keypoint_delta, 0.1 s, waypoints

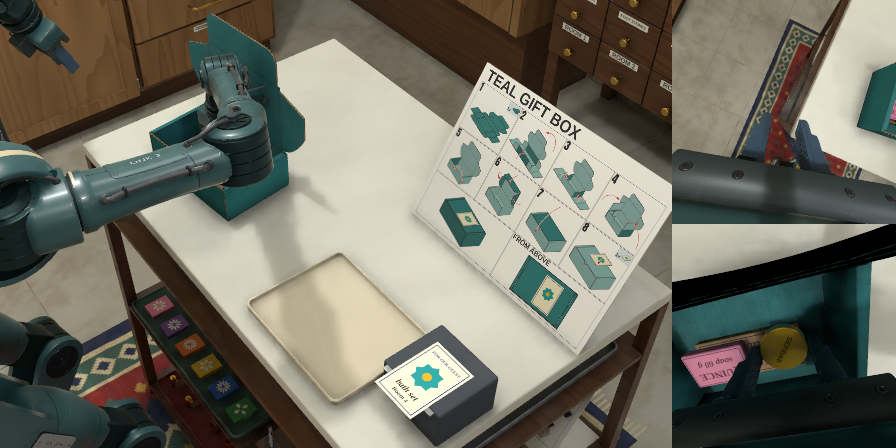R -196 1073 1229, 0 100 0, 68 0 -73, 55. L -506 953 1400, 28 90 33, 76 0 -66, 30. Base. Camera 1108, -1 70 71, 100 1 0

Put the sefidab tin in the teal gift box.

R500500500494499505506499493 L500501500502500500502500500 B500500500
